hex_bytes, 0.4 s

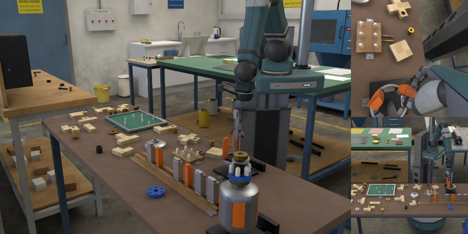R 226 431 1155, -13 80 -59, 17 60 78, 11, tips 17 50 121, 23 75 99, 5 77 104. Base. Camera 569, -1 29 96, 100 2 0

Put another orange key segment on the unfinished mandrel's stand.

7FF7F9836800800800FFF800800800800800800800800800800800800
